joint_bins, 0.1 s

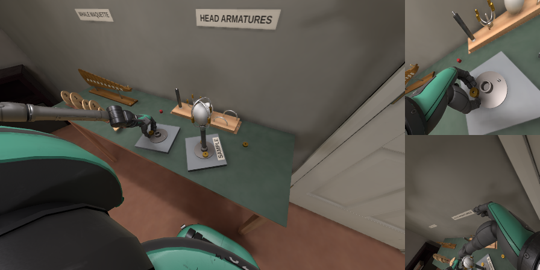R joints 67 37 -4 108 84 -79 81, 487 -143 596, 2 98 -20, 100 -3 -3, 96, tips 15 -12 123, 21 106 124, 4 106 125, -13 107 122, -28 104 102. L joints 24 100 -55 107 -134 23 -118, 411 508 40, -1 0 -100, -96 -27 0, 34, tips 15 -23 124, 24 -71 125, 6 -71 125, -10 -40 66, -22 -39 59. Torso joints 252. Base. Head 27 43. Camera 123 37 542, 57 33 -75, 45 -89 -5

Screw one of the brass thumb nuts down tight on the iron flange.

128 128 128 128 128 128 128 255 128 128 128 128 128 128 128 128 128 128 128 128 128 128 128 128 124 132 126 131 132 123 89 128 128 128 128 128 128 128 128 128 128 128 128 128 128 128 128 128 128 128 128 128
